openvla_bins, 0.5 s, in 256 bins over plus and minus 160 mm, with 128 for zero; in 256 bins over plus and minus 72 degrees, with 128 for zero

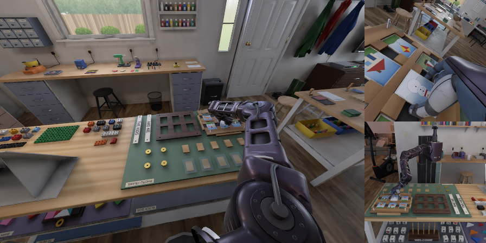R 271 12 797, 2 60 80, 99 -14 8, 35, tips 12 7 105, 12 72 105, 5 37 57, -8 35 51, -18 34 46. Base. Camera 565, 0 -76 -65

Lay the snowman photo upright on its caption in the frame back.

129 129 129 128 125 131 63 128 128 128 128 128 128 128 128 128 128 128 128 128 128 128 128 128 128
